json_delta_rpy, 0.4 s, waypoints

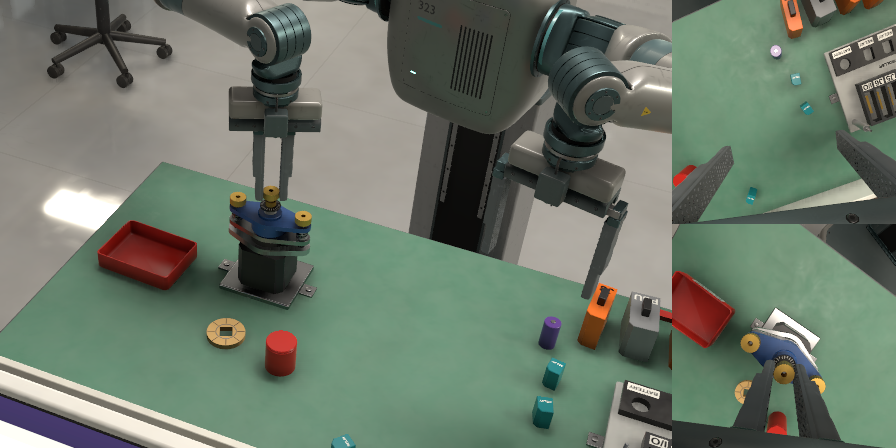R 579 -51 179, 0 0 -100, -63 78 0, 24. L 582 372 265, 0 0 -100, 0 100 0, 128. Camera 1545 633 1051, -68 -40 -62, -56 83 8

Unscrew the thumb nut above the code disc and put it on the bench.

{"right": {"position": {"x": -0.3, "y": 0.3, "z": -0.8}, "rotation": {"roll": -0.2, "pitch": 0.0, "yaw": -41.8}, "grip": 0.29}, "left": {"position": {"x": -0.1, "y": -0.3, "z": 0.2}, "rotation": {"roll": 0.1, "pitch": 0.0, "yaw": 0.0}}}
